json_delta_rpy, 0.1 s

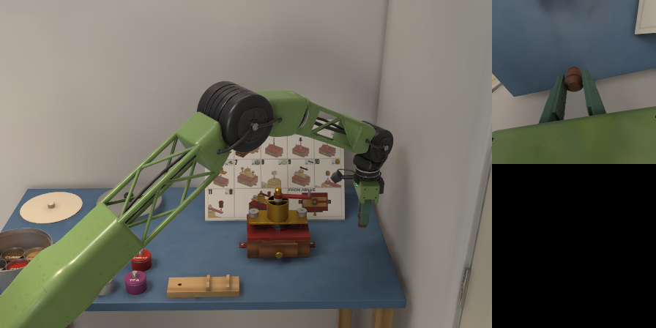R 1041 -267 85, 0 0 -100, 78 63 0, 27. Base. Camera -285 -900 1002, 70 55 -46, 61 -79 -1

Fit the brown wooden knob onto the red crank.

{"arm": {"position": {"x": -6.1, "y": 8.7, "z": 22.8}, "rotation": {"roll": 0.0, "pitch": 0.0, "yaw": 1.6}, "grip": 0.00}}
